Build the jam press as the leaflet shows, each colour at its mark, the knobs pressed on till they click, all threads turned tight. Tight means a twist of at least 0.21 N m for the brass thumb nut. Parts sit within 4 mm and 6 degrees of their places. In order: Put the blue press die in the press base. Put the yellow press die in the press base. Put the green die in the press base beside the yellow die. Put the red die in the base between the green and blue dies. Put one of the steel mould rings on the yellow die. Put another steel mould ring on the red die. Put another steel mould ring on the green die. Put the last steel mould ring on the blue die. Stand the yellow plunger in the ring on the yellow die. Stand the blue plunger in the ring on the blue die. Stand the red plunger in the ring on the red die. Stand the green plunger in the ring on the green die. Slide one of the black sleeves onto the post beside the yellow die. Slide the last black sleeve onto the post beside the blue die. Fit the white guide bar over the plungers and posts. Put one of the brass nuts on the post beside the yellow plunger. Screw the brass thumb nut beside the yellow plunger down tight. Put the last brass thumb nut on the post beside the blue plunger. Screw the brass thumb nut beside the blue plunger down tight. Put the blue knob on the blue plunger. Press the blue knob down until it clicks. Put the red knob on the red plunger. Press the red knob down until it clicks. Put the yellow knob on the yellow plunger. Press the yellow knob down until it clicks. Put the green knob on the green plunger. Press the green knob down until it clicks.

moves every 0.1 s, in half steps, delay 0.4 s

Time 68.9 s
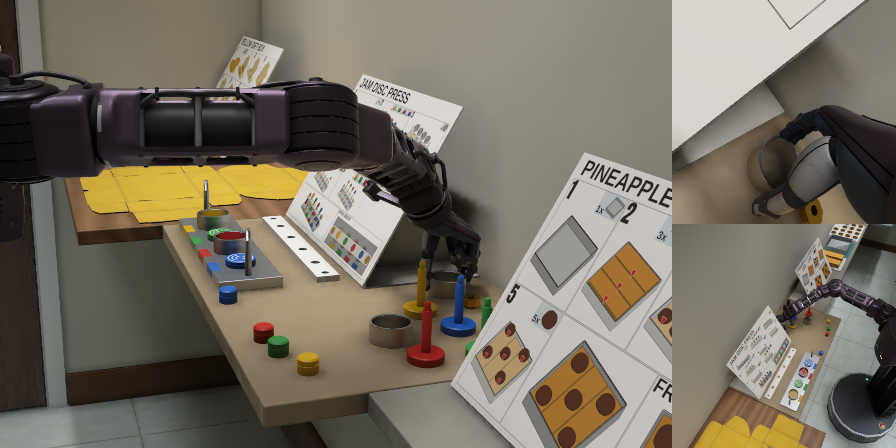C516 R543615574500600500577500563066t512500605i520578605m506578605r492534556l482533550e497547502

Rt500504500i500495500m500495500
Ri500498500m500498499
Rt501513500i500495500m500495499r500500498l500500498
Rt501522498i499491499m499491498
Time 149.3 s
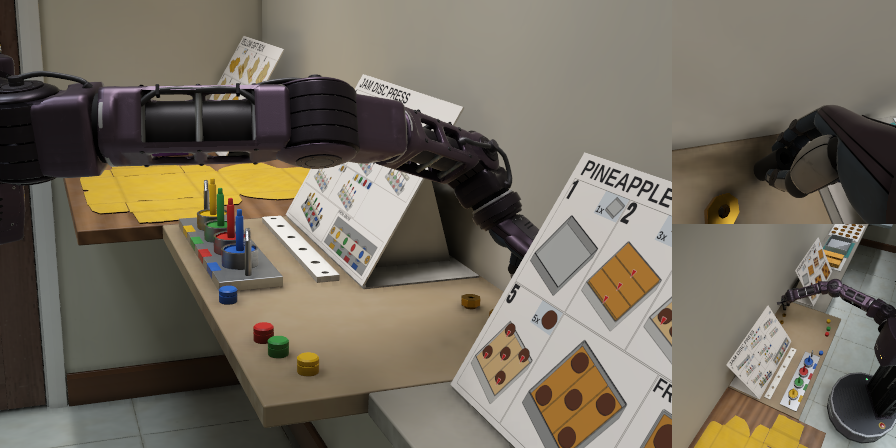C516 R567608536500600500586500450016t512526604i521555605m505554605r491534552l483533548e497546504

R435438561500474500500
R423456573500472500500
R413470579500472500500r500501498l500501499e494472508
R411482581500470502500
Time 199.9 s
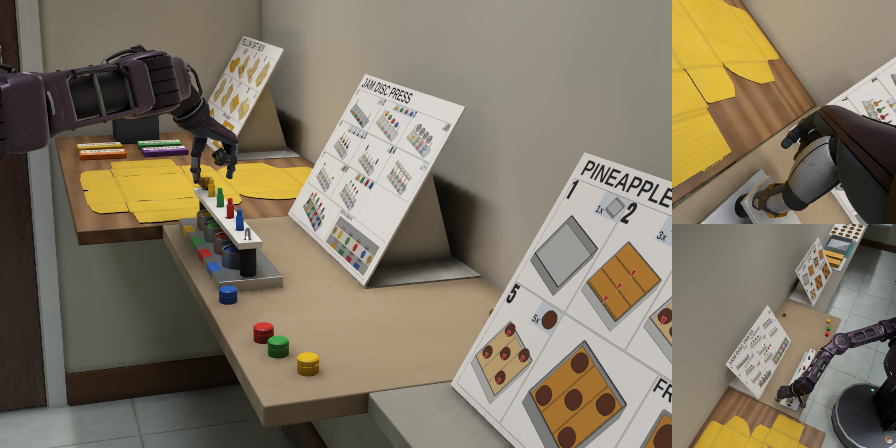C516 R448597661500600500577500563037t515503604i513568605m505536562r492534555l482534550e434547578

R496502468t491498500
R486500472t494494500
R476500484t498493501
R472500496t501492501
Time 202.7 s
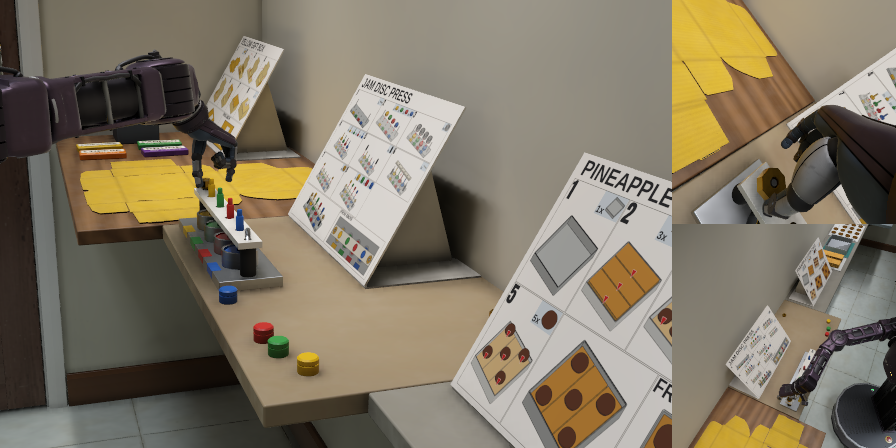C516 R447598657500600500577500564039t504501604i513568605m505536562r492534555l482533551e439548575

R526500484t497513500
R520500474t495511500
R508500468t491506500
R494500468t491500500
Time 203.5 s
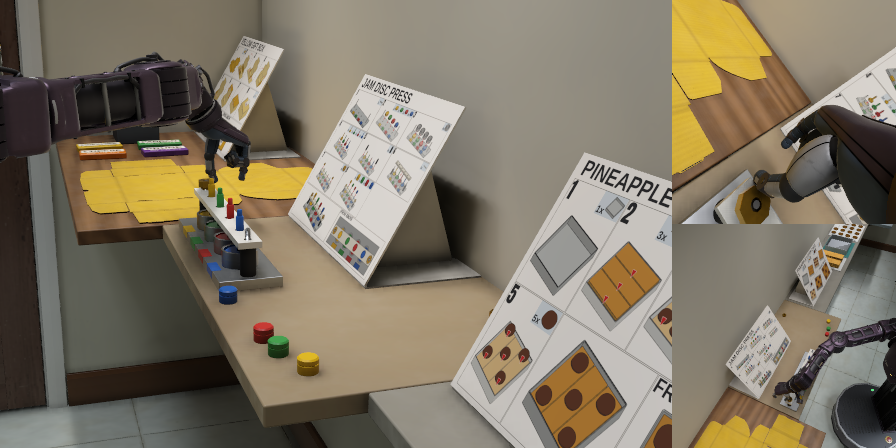C516 R453598658500600500578500563020t521520603i513568605m505536562r492534555l482533551e440549575

R476500508t501487501
Rt506490501
Rt509494501
Rt510498501
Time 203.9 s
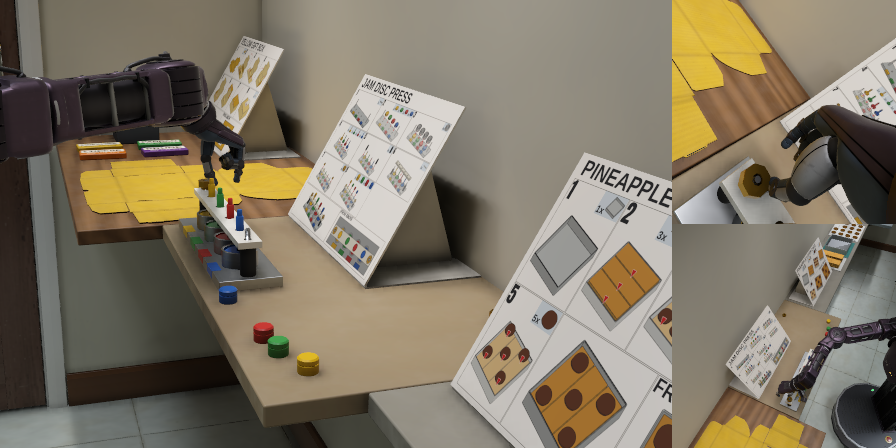C516 R451598655500600500578499563022t507518603i513568605m505536562r492534555l482533551e444548572

Rt507502500
R498500500t505504500
R498500502t504505500
R494500510t503506500
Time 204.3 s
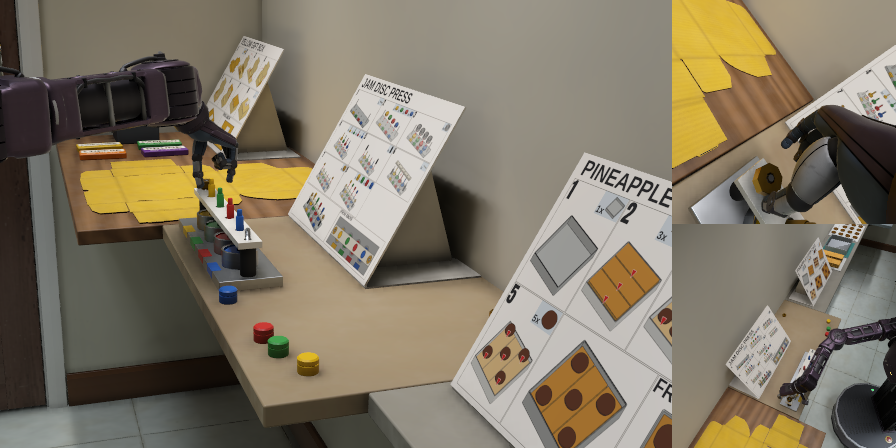C516 R448598656500600500577500564036t508504604i513568605m505536562r492534555l482533551e442549573

R492500520t503507500
R494500524t503509500
R504500524t502510500
R516500518t501511500
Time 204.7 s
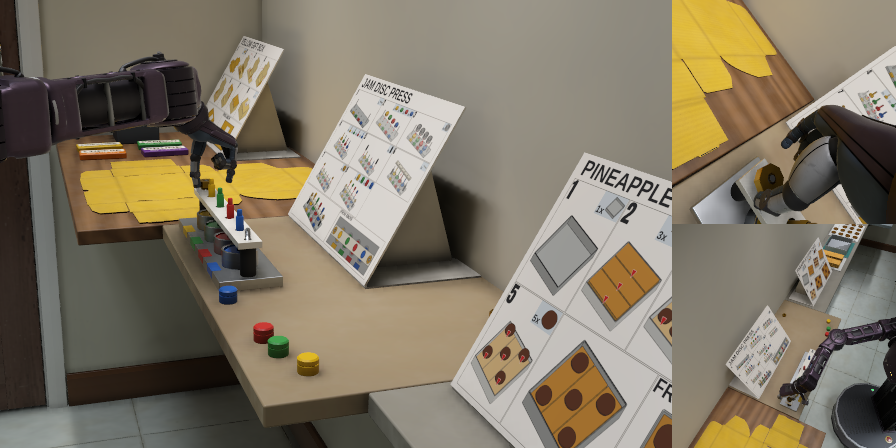C516 R448598656500600500577500563036t513503604i513568605m505536562r492534555l482533551e442549574

R524500512t499511500
R528500500t498510500
R526500490t496507500
R522500480t494504500
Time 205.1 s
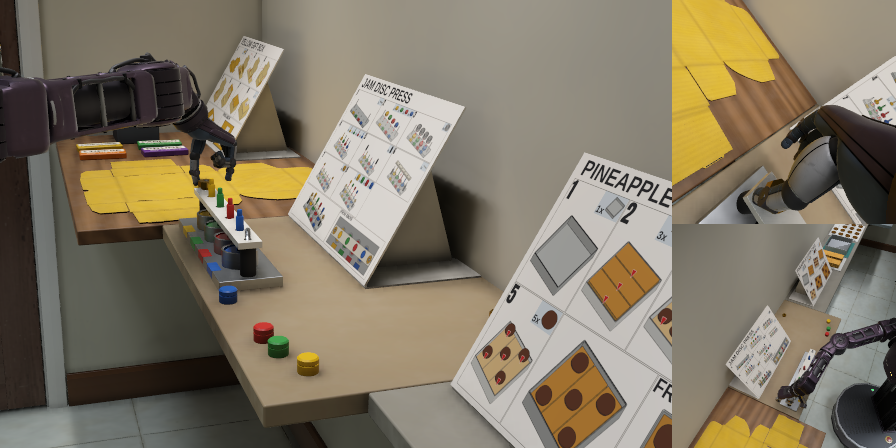C516 R447598660500600500577500564034t516506604i513568605m505536562r492534555l482533551e437550577

R512498474t493500500
R502498472t493496500
R490500472t494493500
R480500480t497492500e520488488
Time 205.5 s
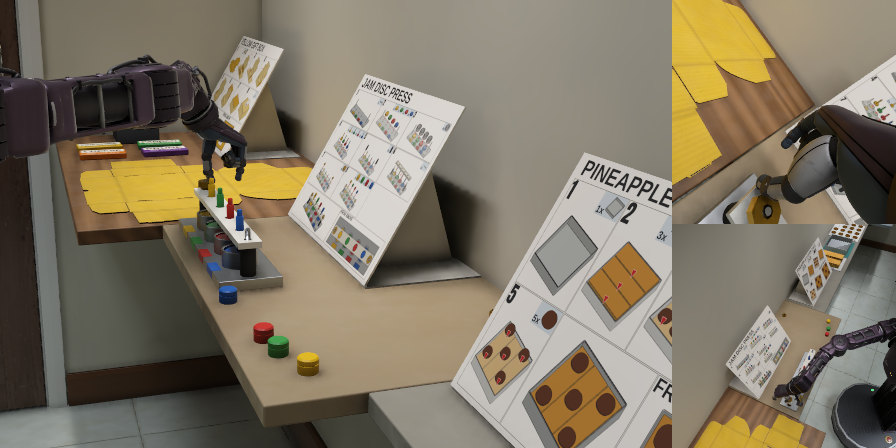C516 R452598661500600500577500563023t518517604i513568605m505536562r492534555l482533551e435550577

R474500488t499490501
R472500498t501489501
R472500508t504490501
R474500516t506492500
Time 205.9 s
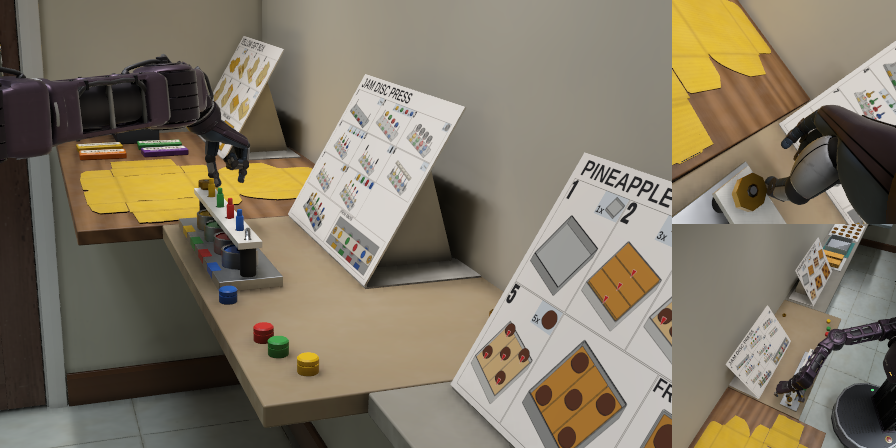C516 R453598656500600500577499563021t510519604i513568605m505536562r492534555l482533551e442550573

R480500524t508495500
R490500526t509500500
R502500526t509504501
R512500520t507507501
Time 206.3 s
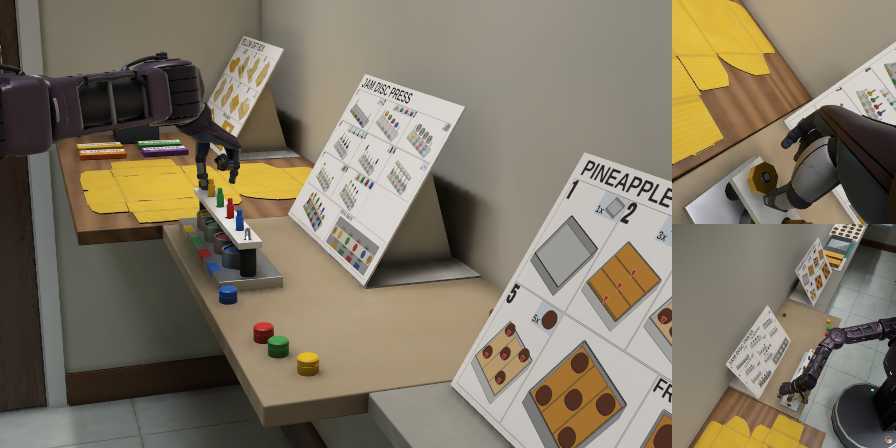C516 R449598655500600500577500563033t505507604i513568605m505536562r492534555l482533551e443548573

R520500514t504509500
R526498504t500509500
R526498494t497507500
R524498484t495507500
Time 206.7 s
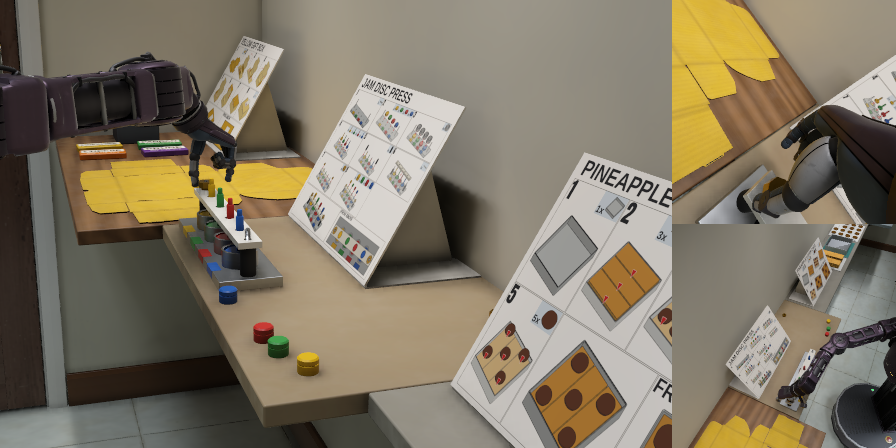C516 R447598660500600500577500564038t515501604i513568605m505536562r492534555l482533551e437549576

R516498476
R506498470t492501500
R496500468t490496500
R498502472t489492500
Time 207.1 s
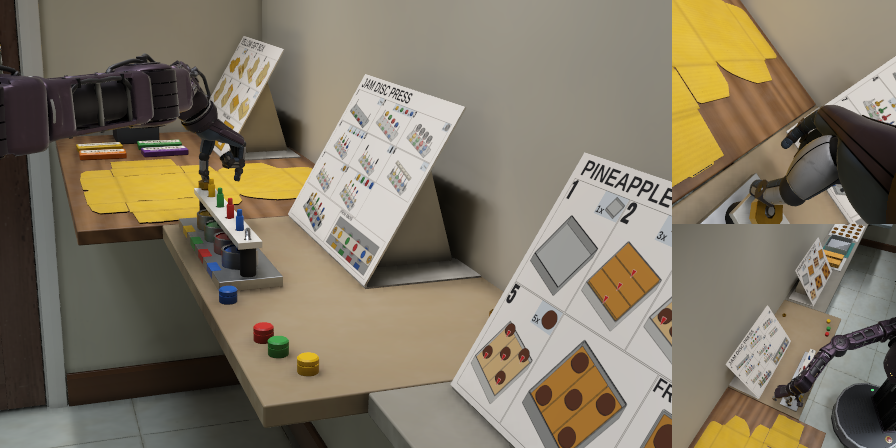C516 R451599661500600500577500563029t522511604i513568605m505536562r492534555l482533551e435550578

R500502476t491488500
R486500480t495488500
R468498484t502496500
R454498494t504500501
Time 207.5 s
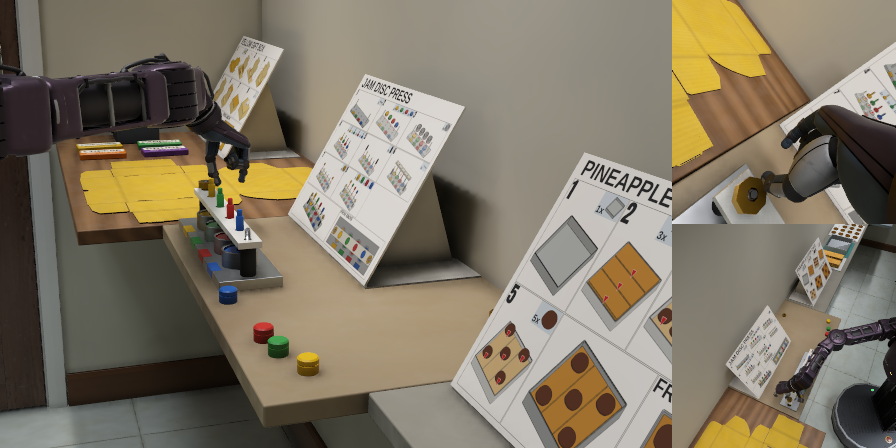C516 R453598656500600500578499563019t514521603i513568605m505536562r492534555l482533551e442549574

R450500504t504501501
R464500506
hold
R496498500
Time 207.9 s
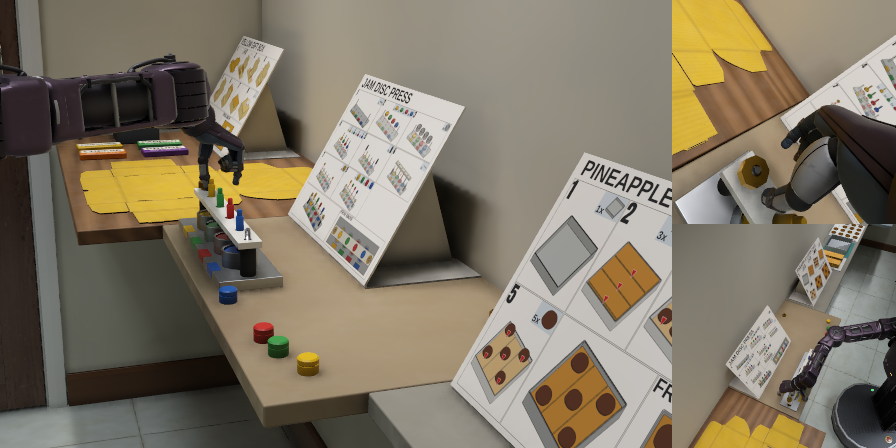C516 R450598653500600500577499563031t509509604i513568605m505536562r492534555l482533551e446549571

hold
Re494480504
hold
hold
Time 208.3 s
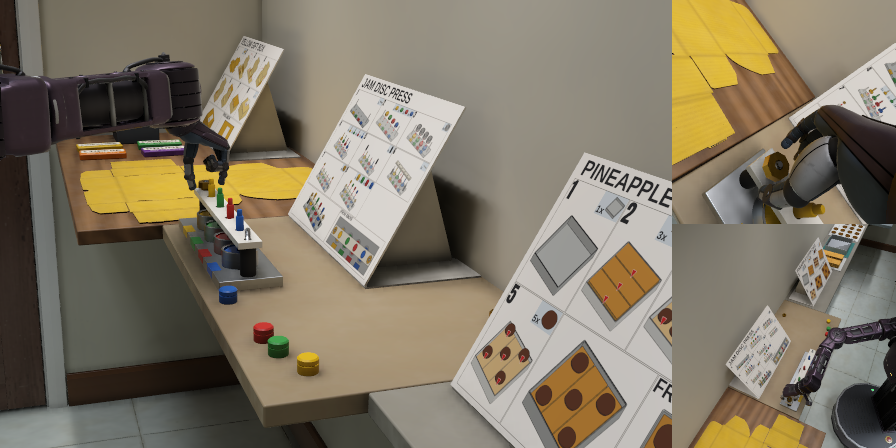C516 R445599654500600500577500563030t512510605i513568605m505536562r492534555l482533551e444549572

hold
R498498496500492500500t501505500i500495500
R496498494500482500500
R496498496500460500500t500501500i500499500
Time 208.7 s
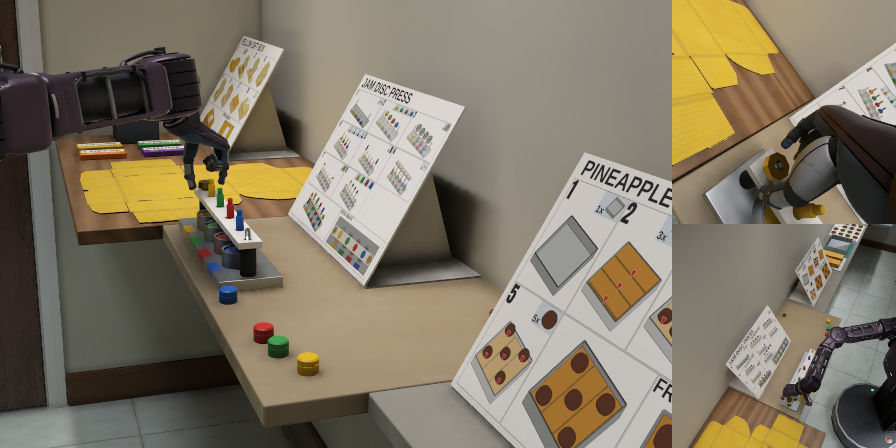C516 R444599654500600500577500563030t512510605i513568605m505536562r492534555l482533551e443546573

R496500498500440500500t500505500i500495500l500500499
R498500498500420500500t500500499i500500501
R498500498500410500500t501507499i501493499m500500499r500500499
R500498500500404502500t500499500i500501500m500500501r500500501
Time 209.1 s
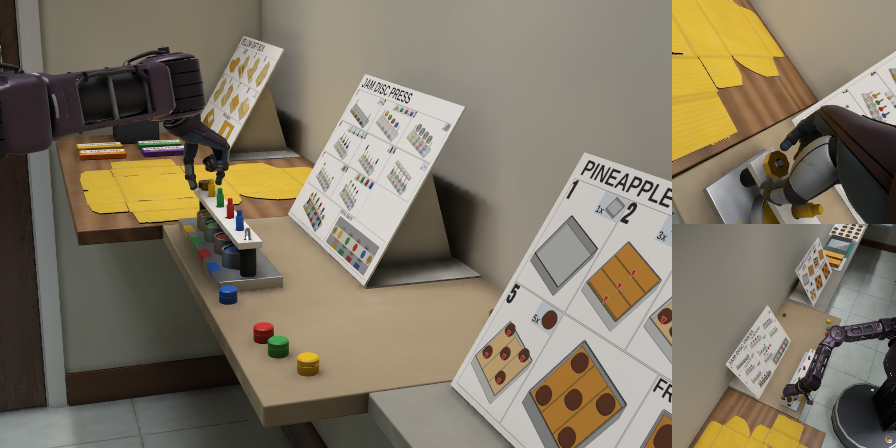C516 R444598653500600500572500569024t513514605i513564605m505536562r492534555l482533551e445546571

R500498500500408502500m500500501
R498498500502438500500t500498500r500500501
R498498500502472500500t500499500
hold
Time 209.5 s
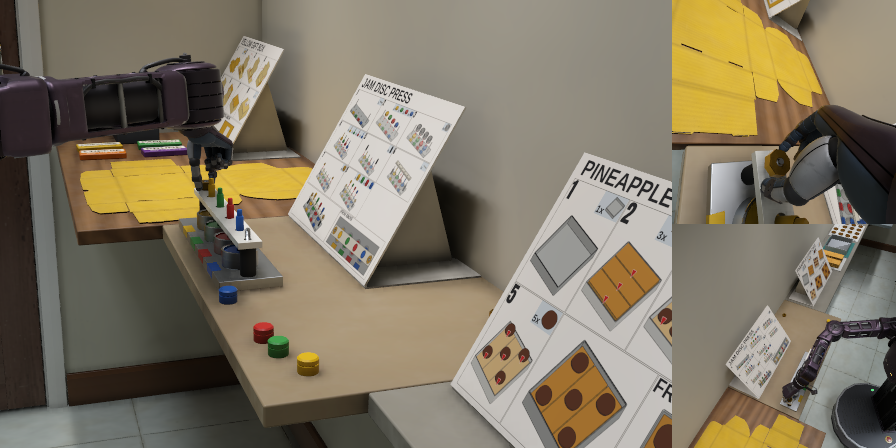C516 R444599653501600500527500596019t513517604i513560605m505536562r492534555l482533550e452548565

hold
R498500500500500500500
hold
hold
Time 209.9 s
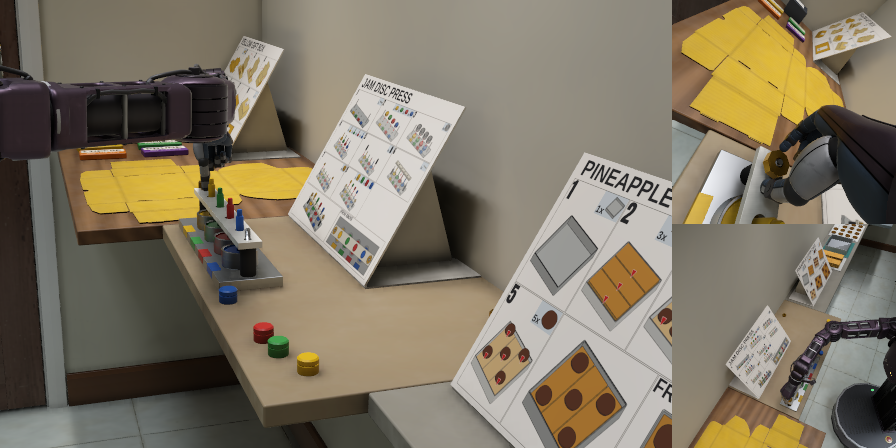C516 R444598653500600500491500600022t513515604i513563605m505536563r492534556l482533550e454552564

Rt500505500i500495500
R496500500
Rt500505500i500495500
Rt500504500i500495500
Rt500504500i500495500
Rt500504500i500497500
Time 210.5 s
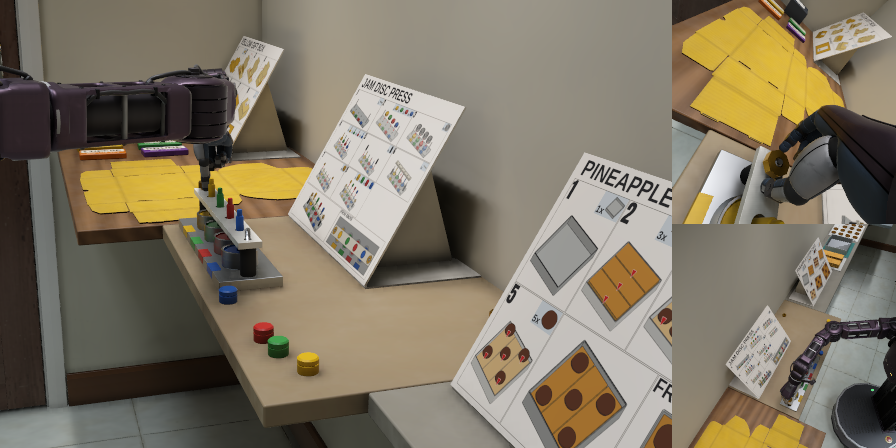C516 R444598653500600500491500600019t513517604i513561605m505536563r492534556l482533550e454552564

Rt501512497i502487496m500500498r500500499
Rt502525491i504474489m500500497r500500497l501501498
Rt504535483i506465481
R496498498i505466481m500500497l501501498
R496498498500504500500t505535483i505465481m500500497r500500498l500500498
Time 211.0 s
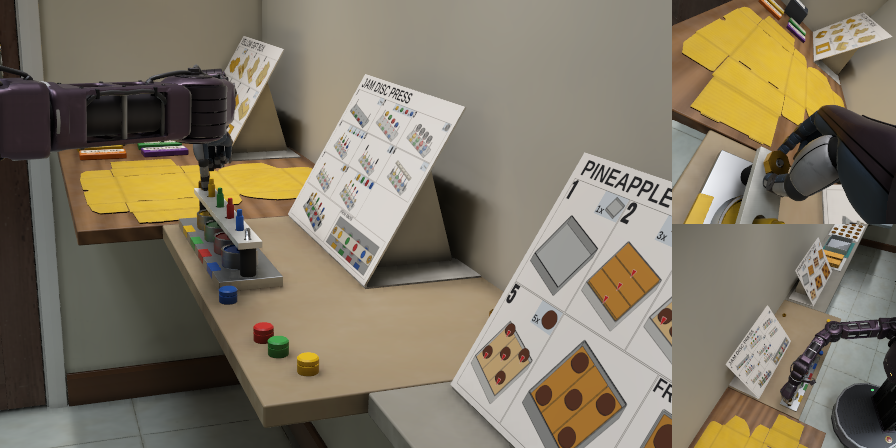C516 R444599653500600500491500600013t513521605i513557606m505536563r492534556l482533550e453552564

R498498500500512500500r500500498l500500498e500490502
R498498500500526500500m500500497r500500498l500500498
R498498500500544498500
R498498498500562500500m500500497r500500498l500501498
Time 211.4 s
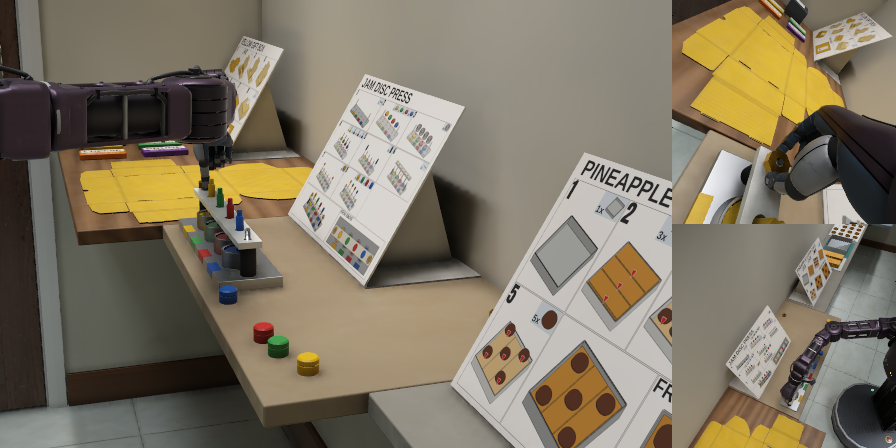C516 R444599653500600500491500600010t512524604i514555605m505536560r492534553l482534548e454552564

R498498498500578500500e482474518
R498498500500590500500
R498498500500592500500t506534483m500501499r500501498l500501499
R498498500500592500500e444488544
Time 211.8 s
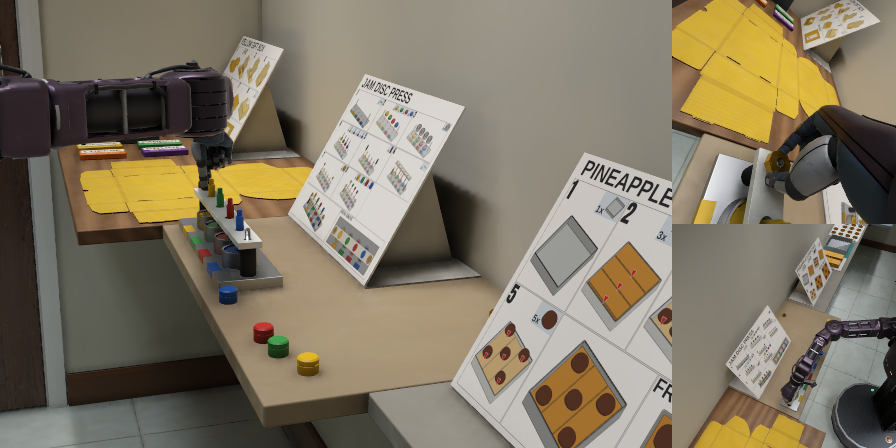C516 R444599653500600500507500600010t512523604i513555605m505537556r492534551l482534545e454550564

R498498498500592500500
R498498498500592498500e420494551
R498502498498592498500m500500499r500501499e393488557
R498498498498574498500e396486549
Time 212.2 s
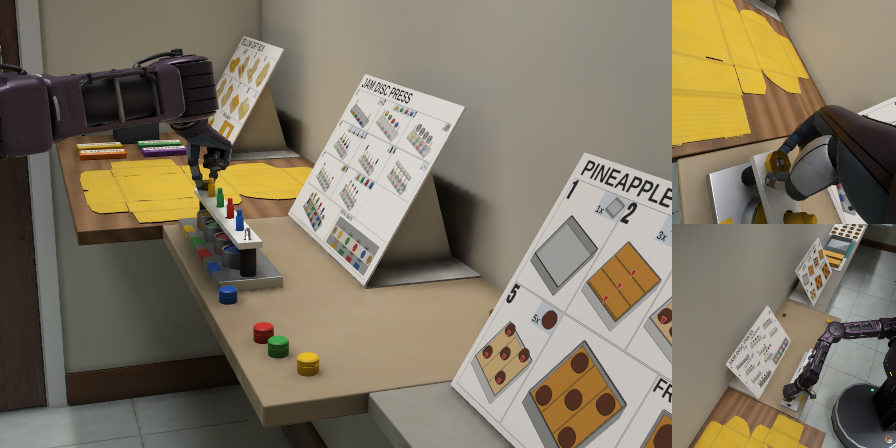C516 R444599653500600500558500581010t512524604i513555605m505537554r492534549l482535544e448546568

R498496498500542500500
Rt512534483i506465481
hold
hold
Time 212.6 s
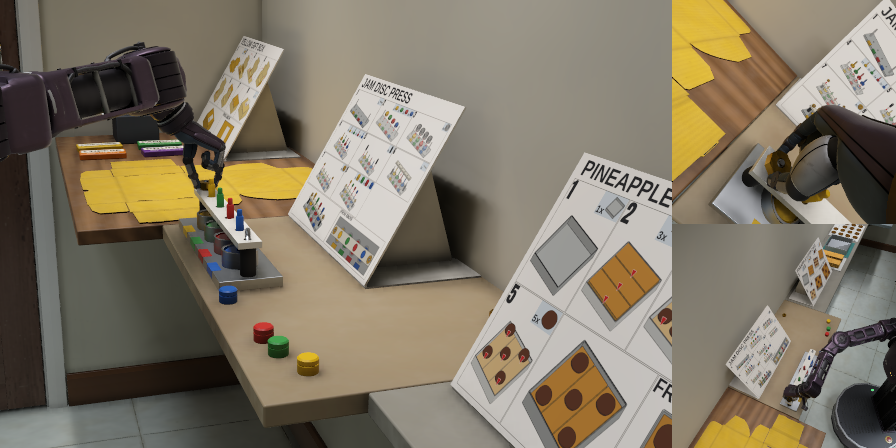C516 R444599653500600500594500534010t509524604i513555605m505537553r492535548l482535543e433545578

R498498498500500500500t514534482
hold
hold
Rt515535482
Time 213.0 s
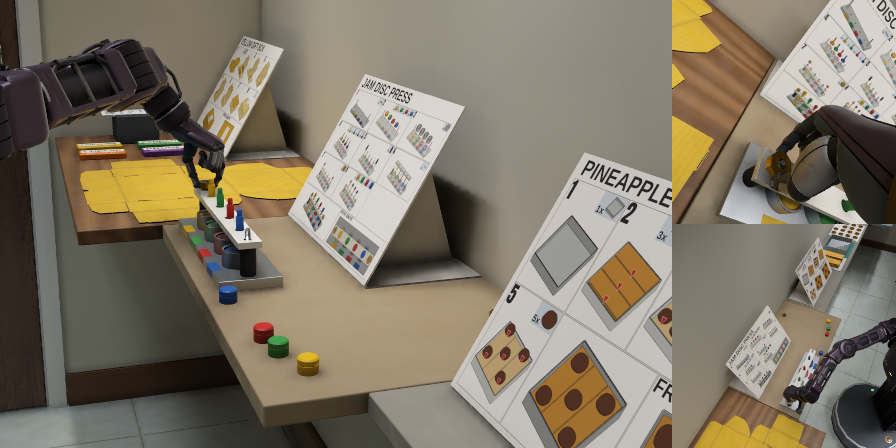C516 R444599654500600500599500516010t507524604i515555605m505537552r492536547l482535543e425544582

Rt514530486i504469484
Rt506514497i501486496
Rt499500500i500501500
Rt499498500i500503500
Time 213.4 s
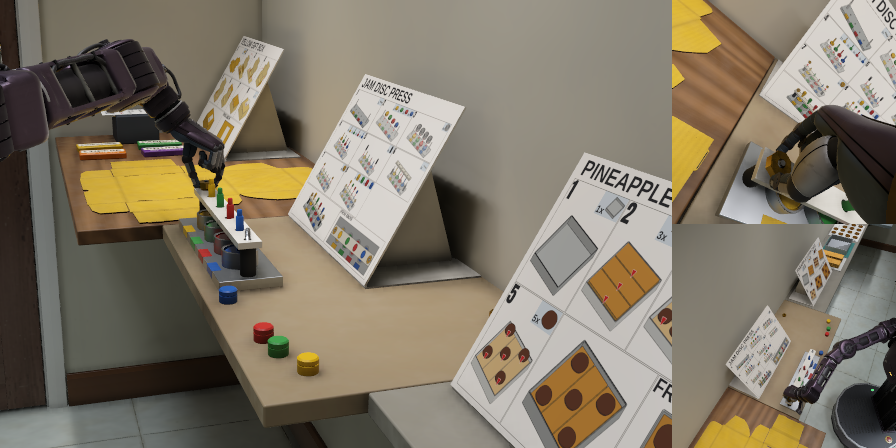C516 R444599654500600500599500516010t507524603i515555605m505537552r492536547l482535543e425544582

Rt500496499i500505500
Rt503491500i499508500m500499504r500500501l500499502
Rt505492501i499508500m500499506r500498505l500499503
Rt504496501i498503500m500499506l500498504
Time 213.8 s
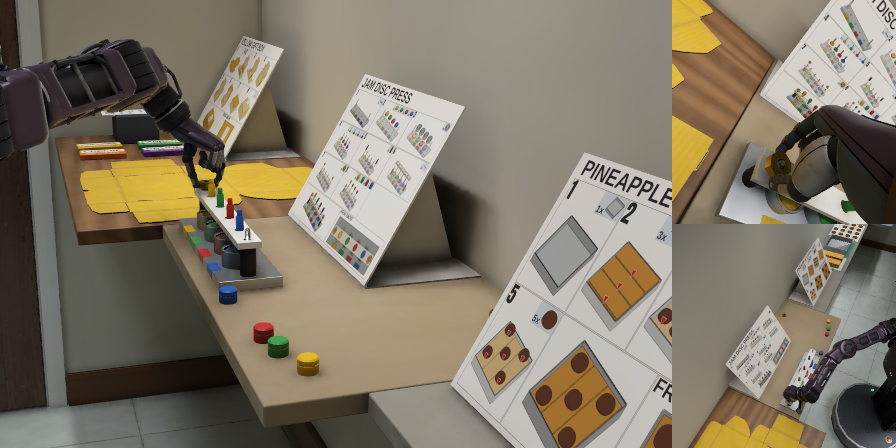C516 R444599654500600500599500516012t506522604i515557606m505537552r492536547l482535543e425544582

Rt503500501m500500505r500499503l500500503
R500498496500494500500t502501500i499498500m500500504r500500502l501499503
R500498494500484500500r500500502
R500498492500464500500l501499502e558488475
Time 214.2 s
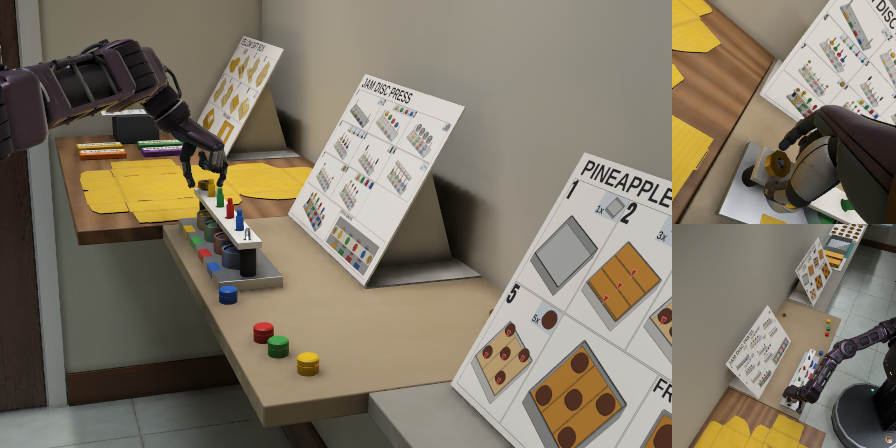C516 R444598653500600500599500516024t510514604i514565606m505536557r492534550l482534545e425544582

R498498494500444500500r500500502e578504463
R500498498500418500500l500500501
R500498500500398500500
R498498498500386500500
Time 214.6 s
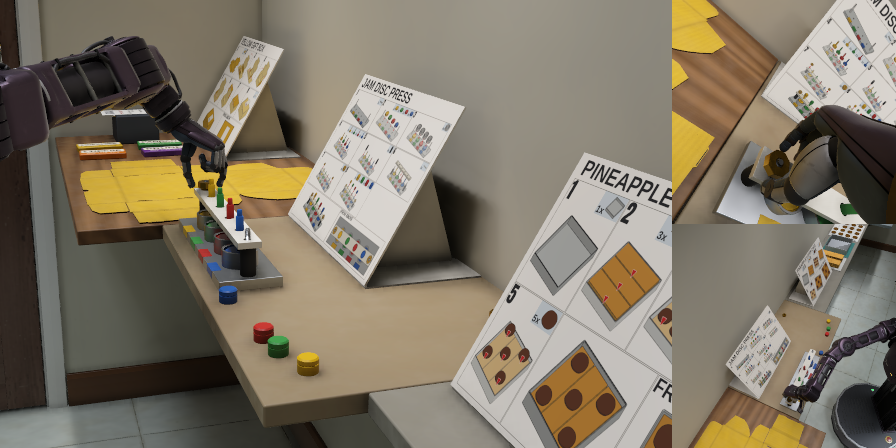C516 R444598653500600500598500522022t512515604i513563606m505536562r492534553l482533549e427543581

R498498498500384502500
R498500498500388502500
R500500500502392502500
R498500500502396502500
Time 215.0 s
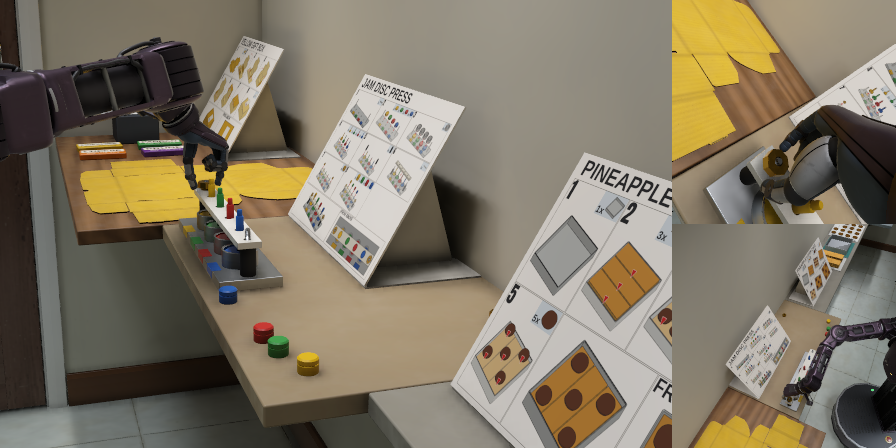C516 R444598653501600499570500571022t512515604i513563606m505536562r492534555l482533550e443543572

R500498502502398502500
R498498502500408500500
R496500500502442500500
R496500500502474500500
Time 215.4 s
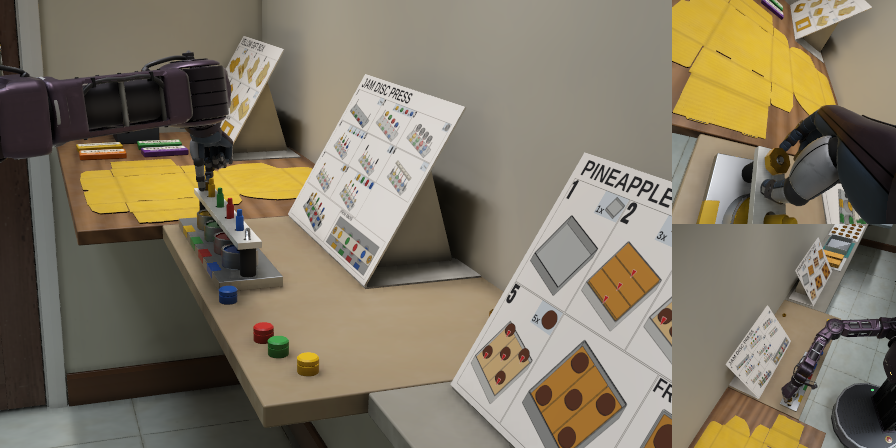C516 R444598652500600499504501600022t512515604i513563606m505536562r492534555l482533550e454547564

hold
hold
Rt500502500i500497500
Rt500505500i500494500
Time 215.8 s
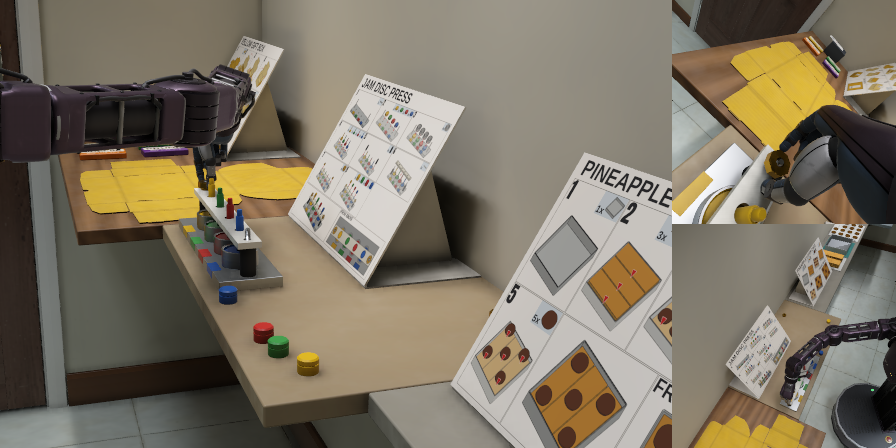C516 R444598653500600500455500589022t512515604i513563606m505536562r492534555l482533550e450554567

R496500500
Rt500504500i500494500
Rt500504500i500499500
Rt500504500
Rt500504500
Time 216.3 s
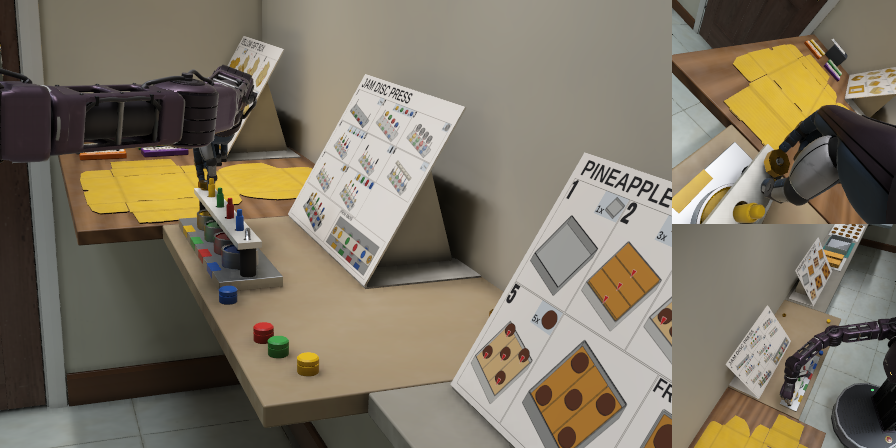C516 R444598653500600500454500589019t512517604i513561606m505536562r492534555l482533550e450554567

Rt500502500
Rt501509498i502487497l500500499
Rt502523492i504473490m500500498r500500498l500500498
Rt504534483i506463481m500500497
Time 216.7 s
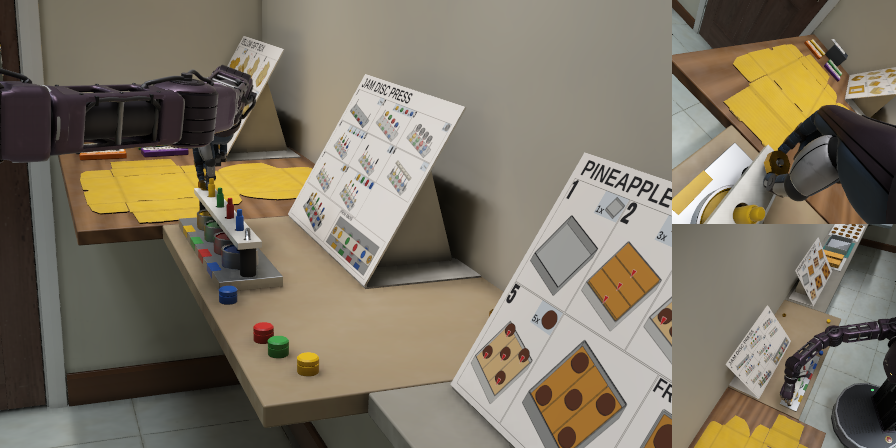C516 R444598653500600500454500589013t513522604i513559606m505536562r492534555l482533550e450554567

R498498498500506498500t504534483r500500497l501500498
R498498498500514498500t505535482i507464481m500500497l501501498
R498498500498530500500r500500498
R498498500500548500500m500500497r500500498l500500498e520480484
R498498500500568500500
R500498498500582500500m500500497r500500498l500500498
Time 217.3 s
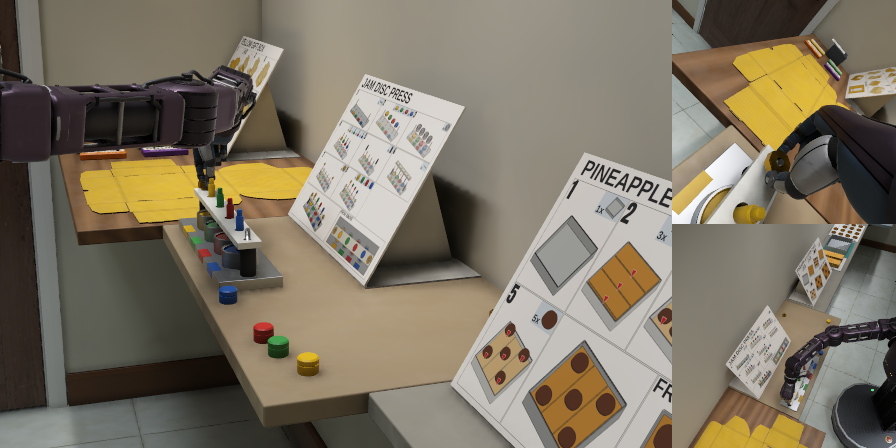C516 R444598653500600500455500589009t512525604i513556605m506536559r492534553l482533548e450554567

R502498500500592500500e496452502
R504498498500596498500t515534483r500501498l500501498
R504496498500584498500t518534482m500501499
R506496496500560498500
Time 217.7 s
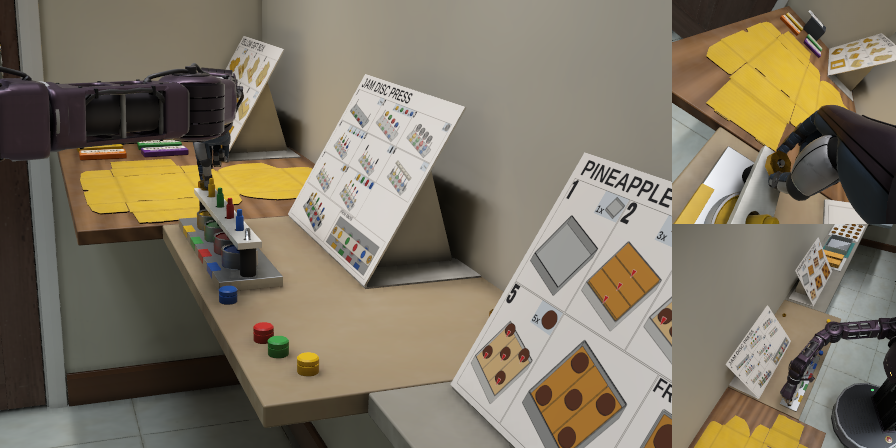C516 R444598653500600500482500598009t507525604i514556605m506536556r492534550l482533546e453551564

R506496496500542498500t521535482m500501499r499501499l500501499
R500498496500484500500
Rt523535481
hold
